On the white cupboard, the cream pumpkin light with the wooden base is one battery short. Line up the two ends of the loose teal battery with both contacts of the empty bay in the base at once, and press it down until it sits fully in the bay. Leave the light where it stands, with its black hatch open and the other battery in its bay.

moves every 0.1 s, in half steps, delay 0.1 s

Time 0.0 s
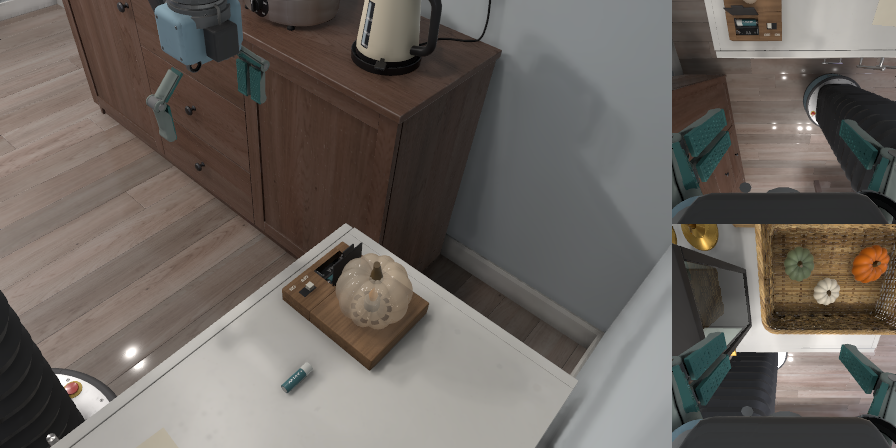C545 R403605238500600500433500426120e361566276 L469602400500600500433500426120e435529447

hold
L500500500500502500500
L504506501498508499500
L513516500496516493500
L523526500495528489500
L530538497493540483500
L535548492492548479500e495600520
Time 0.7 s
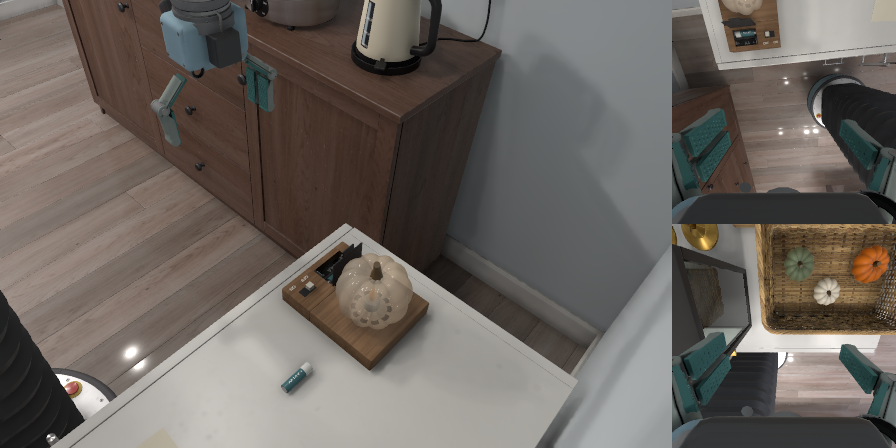C545 R403605238500600500433500426120e361566276 L473606400505600496421502438120e435540451

L541556482493554475500e489612514
L542560473495558470500
L542562458498560465500
L539564443503562462500
L532560430507560460500
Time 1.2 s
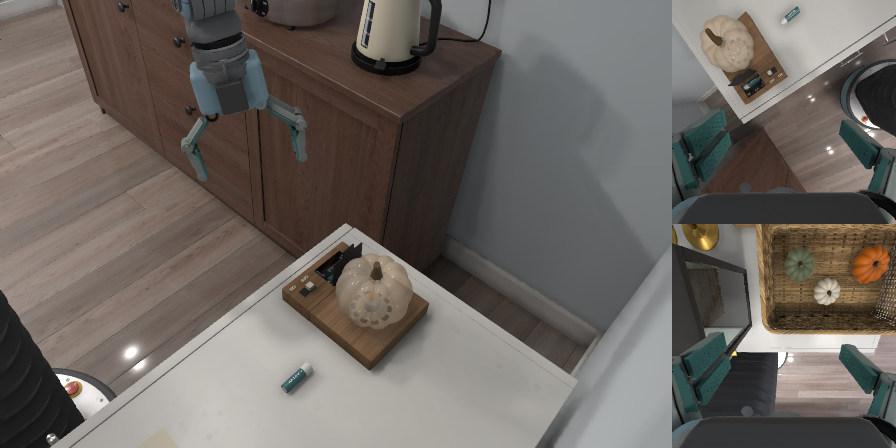C545 R403605238500600500433500426120e361566276 L483620394522596484404519481120e433566450

L524554418509558460500
L516542412513552461500
L509530410516546464500
L501520410518542468500
L494512416517538472500
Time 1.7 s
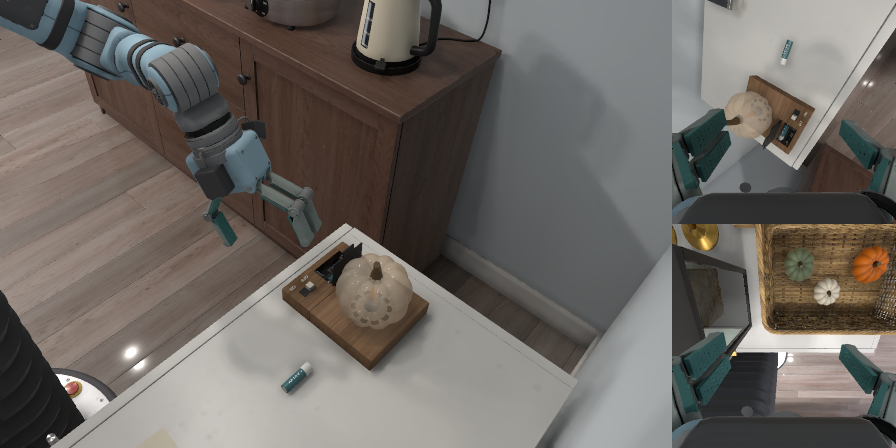C545 R403605238500600500433500426120e361566276 L489634371544587477421549536120e424602424

L492506423516532477500
L492500438513524481500
L491498455509516487500
L492498473506510492500
L497498490
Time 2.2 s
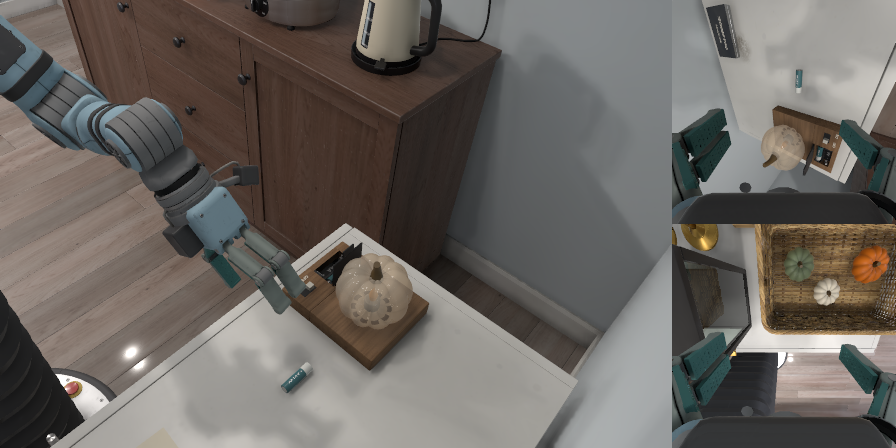C545 R403605237500600500433500426120e361566276 L487635355552582476440554559120e418610409

L499500498
L500500500
hold
L500500500500500500460
L506518498500500500460
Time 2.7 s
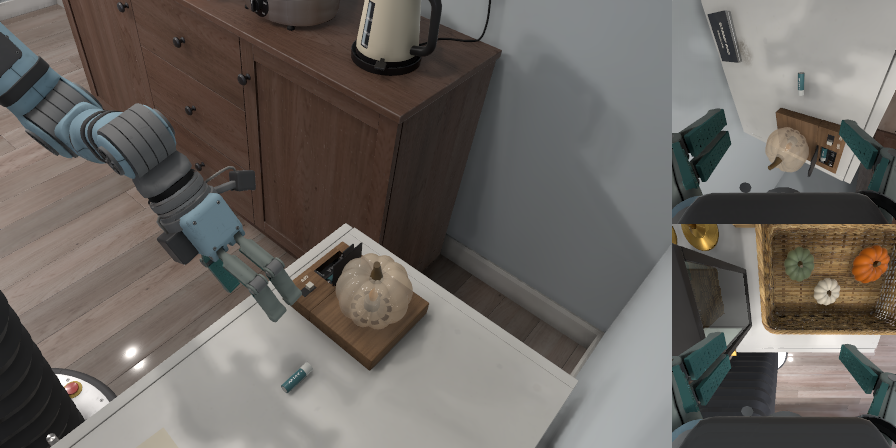C545 R403605238500600500433500426120e361566276 L487635353552582476442554560120e418610407

L515540495501500502460
L524562491500502506460
L528580490499502511460
L530588489499502517460
L528584488500502523467
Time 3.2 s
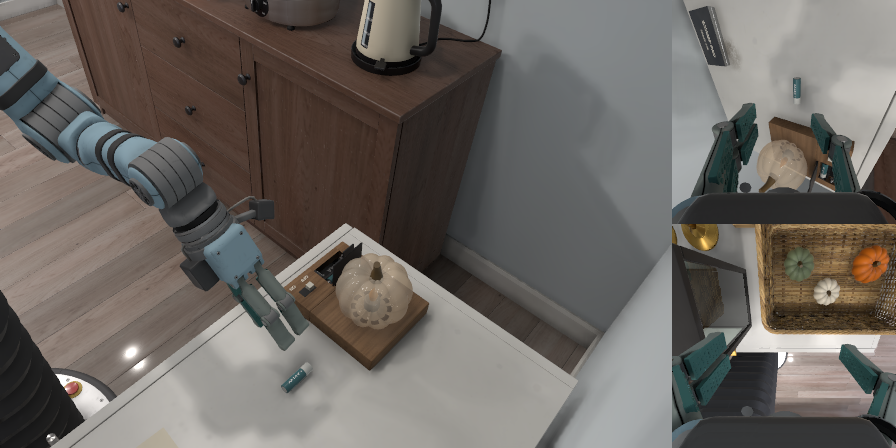C545 R403605238500600500433500426120e361566276 L492648352548585476440551561056e418610403

L521570487501502525500
L514550490500502521500
L510538493501502516500
L507528494501500510500
L503518495500500506500
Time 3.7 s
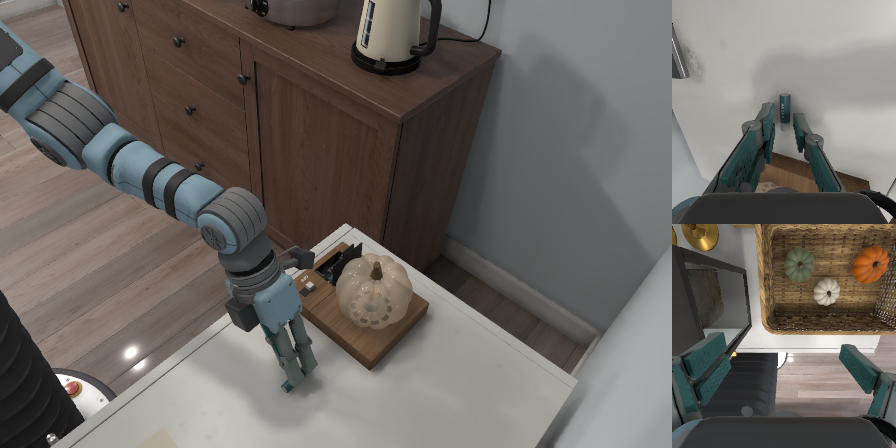C545 R403605237500600500433500426120e361566276 L498666349528593476432537563022e430600390

L503512495
L501506498
hold
L502506499
hold
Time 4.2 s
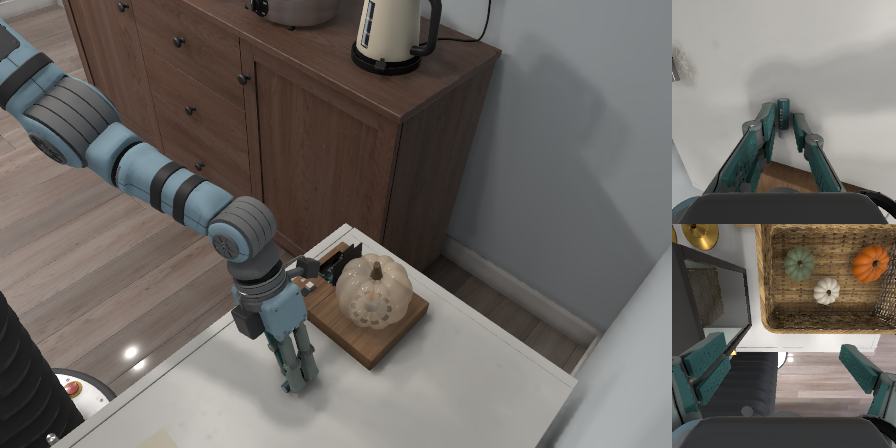C545 R403605238500600500433500426120e361566276 L498668348527593476431536563022e431598388

L502506499500500500485
hold
hold
hold
hold
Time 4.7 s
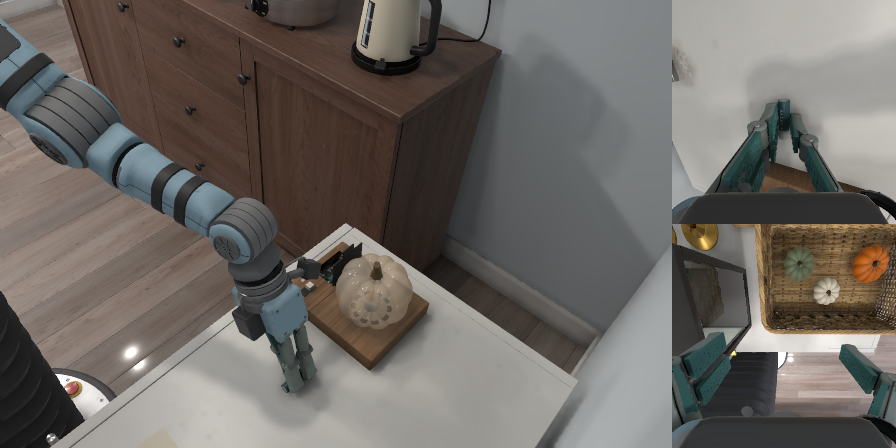C545 R403605238500600500433500426120e361566276 L498668348527593476431536563014e431598388

hold
L500502500
L499496502
L495486504
L492472509
L489464512
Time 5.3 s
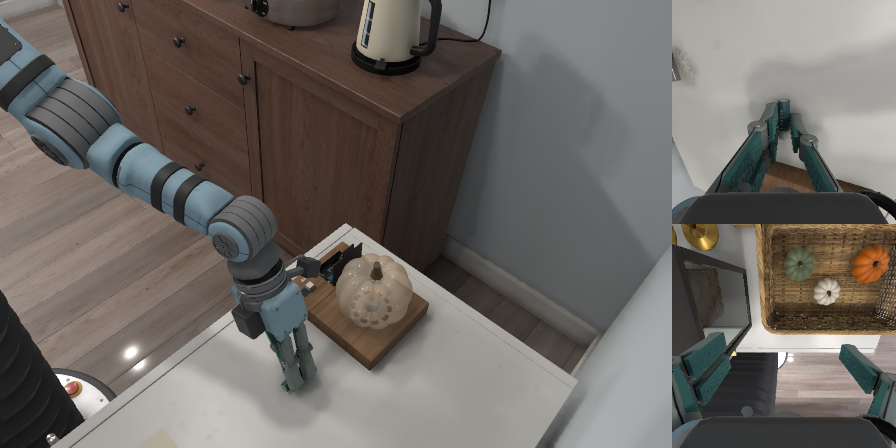C545 R404605237500600500433500426120e361566276 L498667348527593476431536563013e430600389

L490472507
hold
L500498500
hold
L500498500
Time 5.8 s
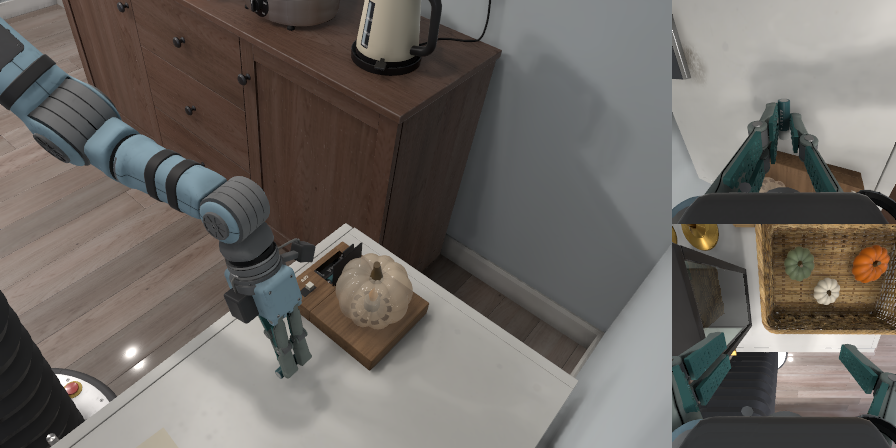C545 R403605238500600500433500426120e361566276 L496662350527593476431536563013e429602393

L493478506497486490500
L484452515492470479500
L477434534483448476500
L479430550471428479500
L488444558459418489500
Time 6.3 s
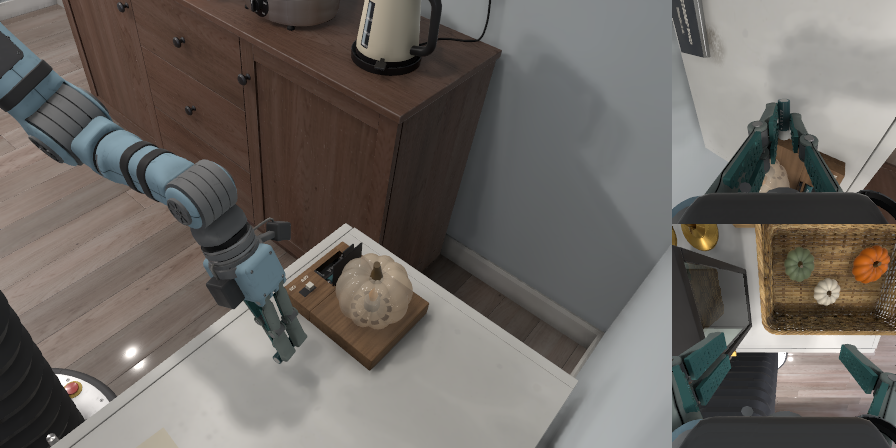C545 R404605237500600500433500426120e361566276 L493653353543588478424548544013e421609402

L499462561454420499500
L508474562450420506500
L511486559449422511500
L513492559448424515500
L513496559447424518500
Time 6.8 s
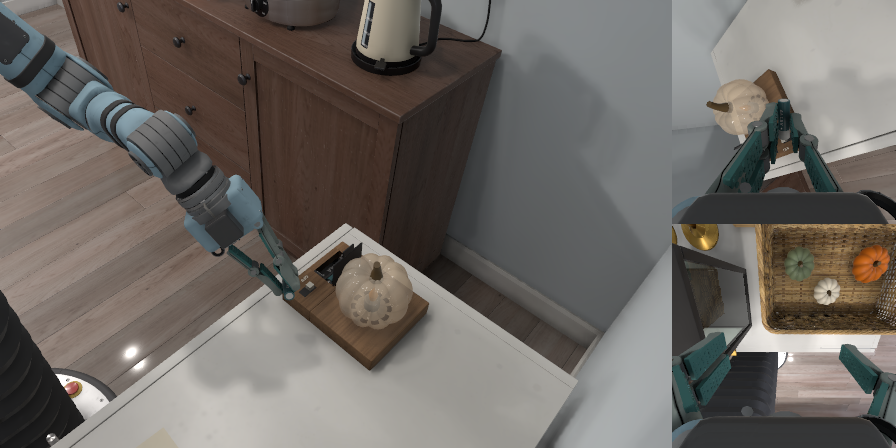C545 R403605238500600500433500426120e361566276 L493643369559579481422549462013e417608421

L516502554447426520500
L517506551449426523500
L520510548452426527500
L521514544453426531500
L523516541455424532500
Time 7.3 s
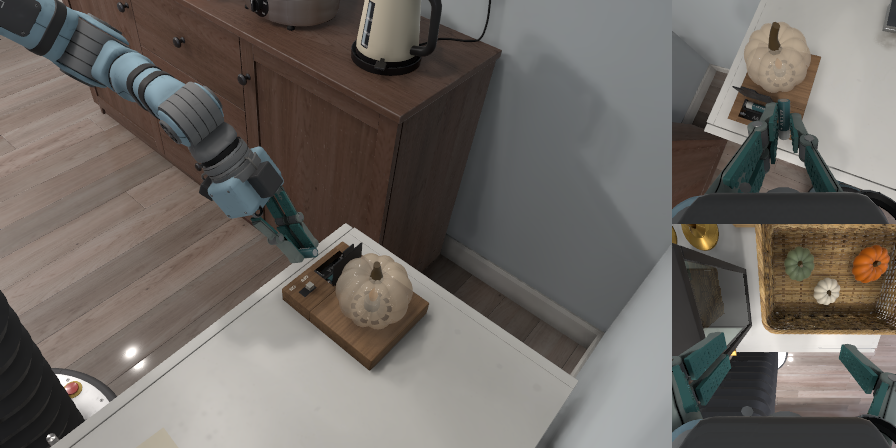C545 R403605238500600500433500426120e361566276 L498644385554583483472498404013e423598435

L524520539460424533500
L525524534463424536500
L525526530466422539500
L523528522476434538500
L520528517484446536500
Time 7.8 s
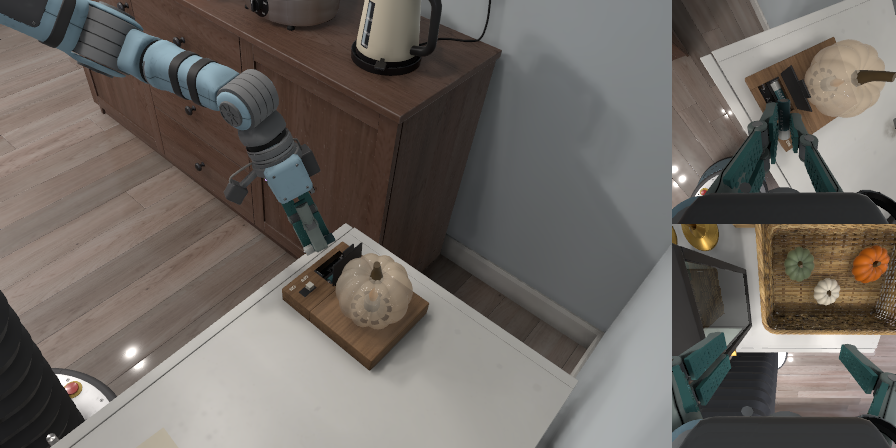C545 R403605238500600500433500426120e361566276 L505651394535592483547467418013e431594427

L513524509492462529500
L507520502497476524500
L501512498502490514500
hold
hold
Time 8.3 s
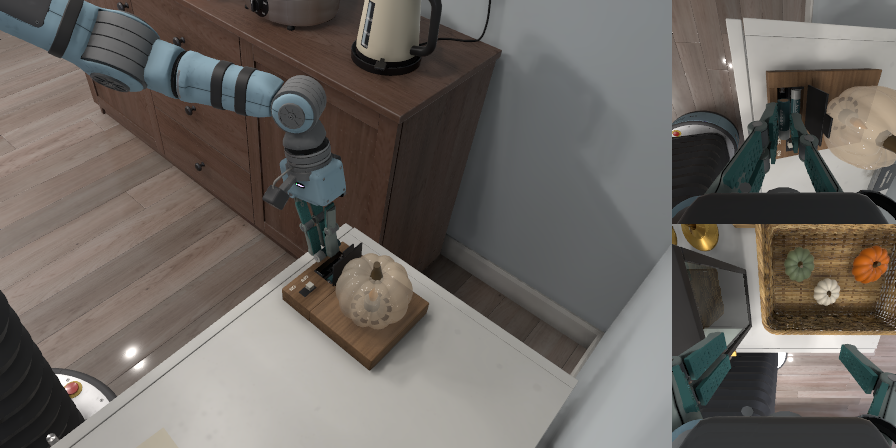C545 R404605238500600500433500426120e361566276 L507656396518597483572475435013e438590416

L500500500500502500500
L500500500
L500502500
L501510498
L503518495
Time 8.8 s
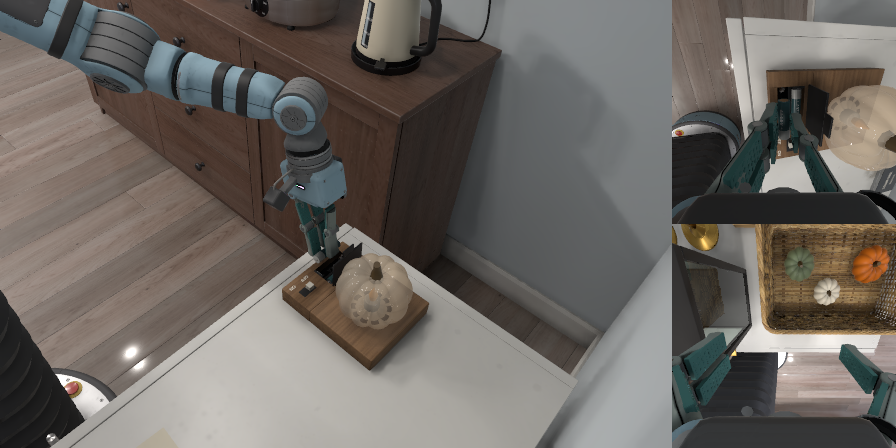C545 R403605238500600500433500426120e361566276 L507656396518597484572476435013e439590415

L503520497
L503516497
L503512497
L501508498
hold
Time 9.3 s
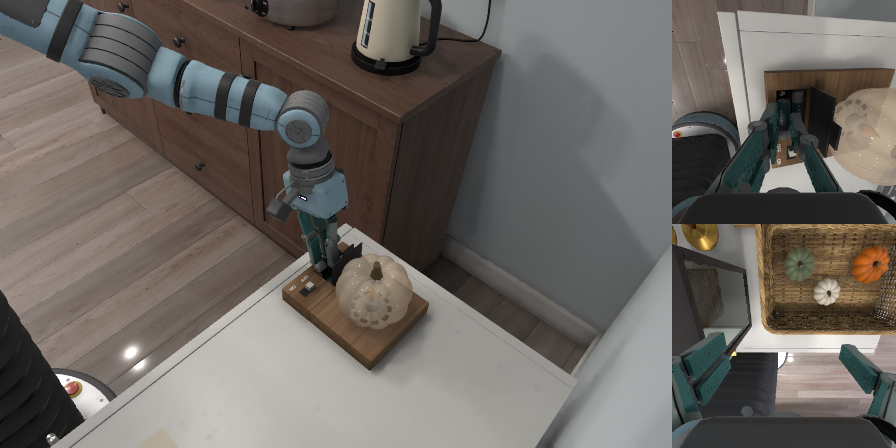C545 R403605238500600500433500426120e361566276 L508661395518597484572476434013e441588410

hold
L500500500500500500510
L500500500500500500509
hold
hold
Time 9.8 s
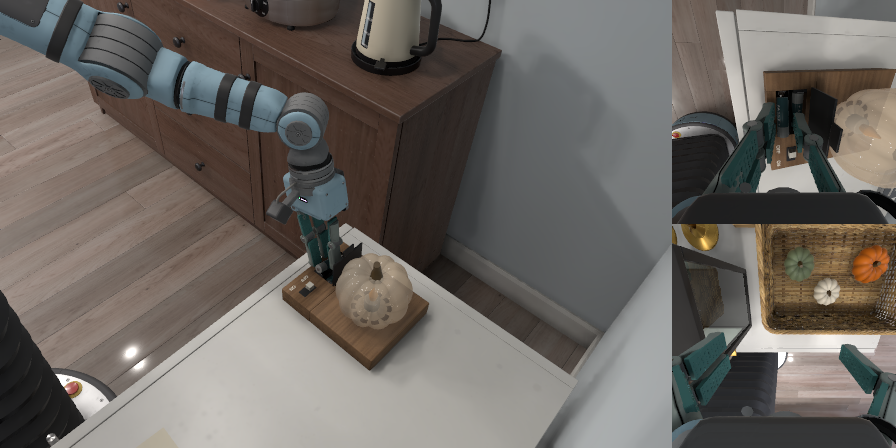C545 R403605238500600500433500426120e361566276 L508661395518597484572476434023e441588410

L498498501
L499494502
L497488503
L497482503
L497482503
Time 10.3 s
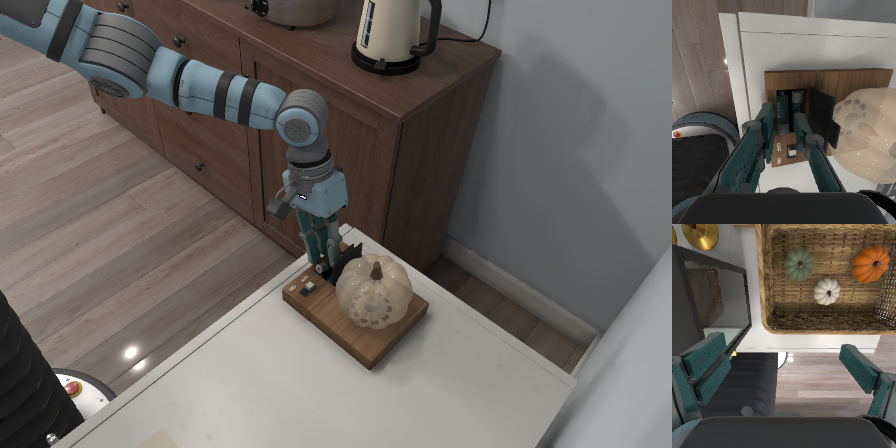C545 R403605238500600500433500426120e361566276 L508660395518597484572476434023e440589412

L499488502
hold
hold
L498498499517520493478
L493496498535544485500
